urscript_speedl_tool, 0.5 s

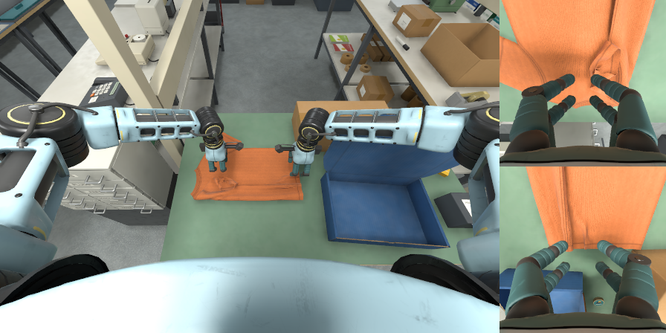R 170 584 332, 0 100 0, 0 0 100, 40, tips 19 -28 131, 19 28 131, -19 28 131, -19 -28 131. L -112 596 351, 0 100 1, 0 1 -100, 21, tips 18 19 131, 19 -19 130, -19 -19 130, -19 19 131. Base. Head 0 60. Camera 690, 0 87 50, 100 0 0

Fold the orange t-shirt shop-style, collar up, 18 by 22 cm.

speedl(in_tool([0.000, 0.000, 0.000, 0.00, 0.00, 0.00]), a=5) # right
rq_move(163) # right
set_thumb([0.000, 0.000, 0.000]) # right
set_index([0.000, 0.000, 0.000]) # right
set_middle([0.000, 0.000, 0.000]) # right
set_ring([0.000, 0.000, 0.000]) # right
speedl(in_tool([0.036, 0.078, 0.048, 0.00, 0.00, 0.00]), a=5) # left
rq_move(200) # left
set_thumb([0.000, 0.000, 0.000]) # left
set_index([0.000, 0.000, 0.000]) # left
set_middle([0.000, 0.000, 0.000]) # left
set_ring([0.000, 0.000, 0.000]) # left
set_base([0.000, 0.000, 0.000])
set_head([0.00, 0.00])
